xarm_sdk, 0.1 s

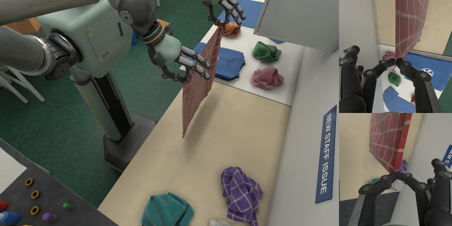R 508 -91 1201, 45 17 -88, 82 31 48, 0, tips 0 -5 142, 23 78 145, 0 6 145, -23 77 145. L 504 273 1195, 46 -4 -89, -88 5 -47, 0, tips 0 9 146, 23 -78 145, 0 -7 147, -23 -77 145. Base. Camera 689 -464 1592, -32 49 -81, 87 49 -4
right.set_servo_cartesian([507.9, -91.4, 1200.6, 151.2, -0.1, 111.0])
right.set_gripper_position(0)
right.move_thumb(0.0, -5.5, 142.2)
right.move_index(23.0, 78.2, 145.0)
right.move_middle(0.0, 6.3, 145.3)
right.move_ring(-23.0, 77.3, 145.1)
left.set_servo_cartesian([504.4, 272.9, 1195.2, -152.3, -0.8, -93.7])
left.set_gripper_position(0)
left.move_thumb(0.0, 9.0, 146.2)
left.move_index(23.0, -77.9, 145.3)
left.move_middle(0.0, -6.9, 147.3)
left.move_ring(-23.0, -77.5, 145.1)
base.move(0.0, 0.0, 0.0)

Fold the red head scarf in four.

right.set_servo_cartesian([506.3, -91.5, 1201.1, 153.5, 0.2, 108.5])
right.set_gripper_position(1)
right.move_thumb(0.0, 11.7, 133.0)
right.move_index(23.0, 78.4, 144.6)
right.move_middle(0.0, -23.5, 125.4)
right.move_ring(-23.0, 77.4, 145.1)
left.set_servo_cartesian([503.3, 272.9, 1195.8, -154.4, -0.1, -89.2])
left.move_thumb(0.0, -17.5, 130.6)
left.move_middle(0.0, 31.3, 122.1)
left.move_ring(-23.0, -77.6, 145.0)
base.move(-0.1, 0.0, 0.0)
